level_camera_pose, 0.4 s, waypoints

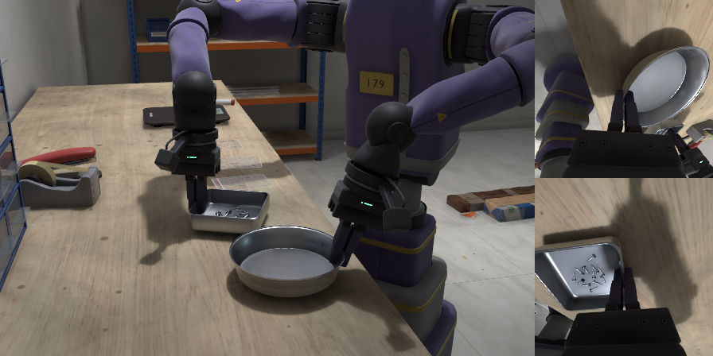R -111 355 832, -1 100 -8, -98 1 18, 2. L 95 353 662, -32 94 -6, -94 -33 -5, 2. Camera 383, 0 35 94, 100 0 0
R472589458499600492402501518002 L524588415468594494406467495002

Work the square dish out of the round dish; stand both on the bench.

R472591458499600492402501517000 L524590416467594493406467495000
